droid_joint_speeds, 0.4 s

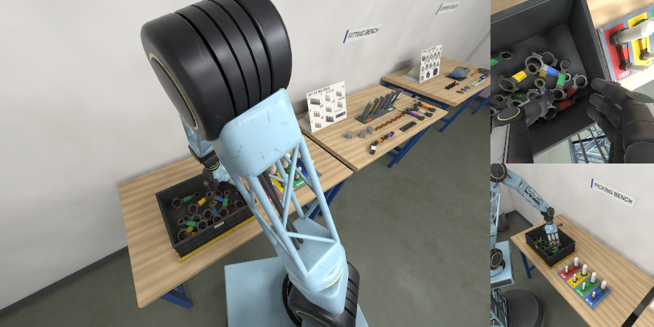R joints -53 25 -26 124 -1 34 123, 528 212 964, 7 -19 -98, -6 -98 19, 65, tips 0 -45 176, 30 42 178, 0 43 178, -30 42 178. Torso joints 519. Base. Camera 19 192 1669, 67 -10 -73, -15 -99 0

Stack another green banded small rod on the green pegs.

[-0.02, 0.02, 0.00, -0.01, 0.01, 0.01, 0.05, 0.57, 0.000, 0.000, 0.000, 0.000, 0.000, 0.000, 0.000, 0.000, 0.000, 0.000, 0.000, 0.000, 0.000, 0.000, 0.000, 0.000]
